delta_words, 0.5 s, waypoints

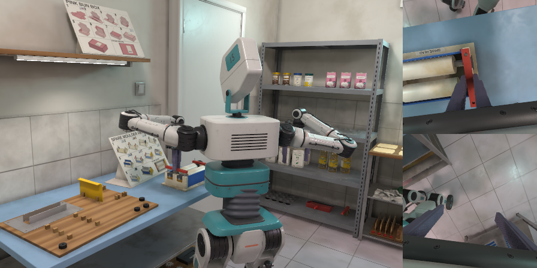R 534 463 1733, 0 100 0, 95 0 32, 128. L -122 520 1707, -1 100 1, -60 0 -80, 17. Base. Camera 635, 1 19 98, 100 -3 0

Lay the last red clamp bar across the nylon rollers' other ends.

R right 0 L down 21 near 1 tipaway 0 close 17 B500500500
